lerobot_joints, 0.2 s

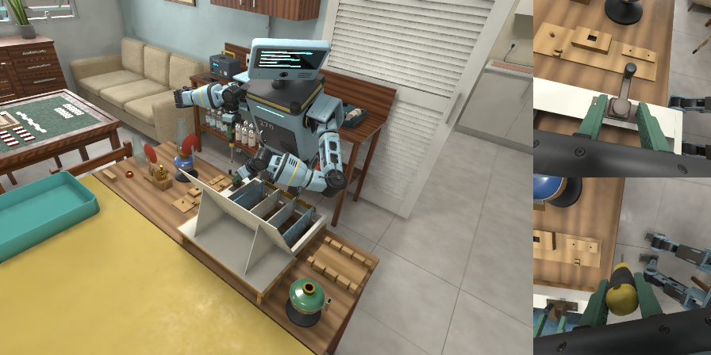R joints 112 32 -67 136 -77 107 172, 308 -118 229, 1 0 -100, -92 -39 -1, 32. L joints 82 41 -59 115 -95 71 -24, 452 64 131, 3 -63 -78, -100 -3 -1, 40. Torso joints 419. Base. Camera 1250 805 942, -65 -47 -59, -63 78 7
{"right_j1.pos": 111.5, "right_j2.pos": 32.3, "right_j3.pos": -67.2, "right_j4.pos": 136.5, "right_j5.pos": -77.3, "right_j6.pos": 106.9, "right_j7.pos": 172.4, "right_grip.pos": 29, "left_j1.pos": 81.6, "left_j2.pos": 40.9, "left_j3.pos": -58.8, "left_j4.pos": 115.1, "left_j5.pos": -95.0, "left_j6.pos": 70.8, "left_j7.pos": -24.4, "left_grip.pos": 36, "t1.pos": 418.7, "forward.pos": 0.0, "left.pos": 0.0, "turn_left.pos": 0.0}

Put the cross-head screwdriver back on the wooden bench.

{"right_j1.pos": 111.6, "right_j2.pos": 32.4, "right_j3.pos": -66.4, "right_j4.pos": 136.1, "right_j5.pos": -77.1, "right_j6.pos": 106.8, "right_j7.pos": 169.9, "right_grip.pos": 0, "left_j1.pos": 82.6, "left_j2.pos": 40.7, "left_j3.pos": -58.2, "left_j4.pos": 115.2, "left_j5.pos": -94.1, "left_j6.pos": 71.7, "left_j7.pos": -23.7, "left_grip.pos": 36, "t1.pos": 418.7, "forward.pos": -0.1, "left.pos": 0.0, "turn_left.pos": 0.0}
